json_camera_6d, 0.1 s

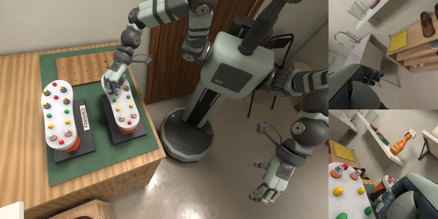R -181 -62 622, -19 75 63, -43 52 -74, 0, tips 18 37 68, 15 39 104, 5 37 63, -9 34 56. L 273 213 495, -15 52 84, 38 -76 53, 81, tips 13 10 103, 18 -89 104, 3 -89 105, -11 -90 102. Base. Camera 737, 15 -52 -84
{"right": {"position": [-0.181, -0.062, 0.622], "rotation": [0.884, 0.411, -0.222, -0.427, 0.519, -0.740], "gripper": 0.000, "thumb": [0.018, 0.037, 0.068], "index": [0.015, 0.039, 0.104], "middle": [0.005, 0.037, 0.063], "ring": [-0.009, 0.034, 0.056]}, "left": {"position": [0.273, 0.213, 0.495], "rotation": [-0.913, -0.400, 0.083, 0.380, -0.758, 0.530], "gripper": 0.081, "thumb": [0.013, 0.010, 0.103], "index": [0.018, -0.089, 0.104], "middle": [0.003, -0.089, 0.105], "ring": [-0.011, -0.090, 0.102]}, "base": [0.000, 0.000, 0.000]}

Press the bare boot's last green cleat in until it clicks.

{"right": {"position": [-0.155, -0.068, 0.629], "rotation": [0.885, 0.410, -0.221, -0.426, 0.521, -0.740], "gripper": 0.000, "thumb": [0.018, 0.037, 0.068], "index": [0.015, 0.040, 0.105], "middle": [0.006, 0.037, 0.063], "ring": [-0.009, 0.034, 0.056]}, "left": {"position": [0.273, 0.214, 0.496], "rotation": [-0.913, -0.401, 0.082, 0.380, -0.758, 0.530], "gripper": 0.081, "thumb": [0.013, 0.010, 0.103], "index": [0.018, -0.089, 0.104], "middle": [0.003, -0.089, 0.105], "ring": [-0.011, -0.090, 0.102]}, "base": [0.000, 0.000, 0.000]}
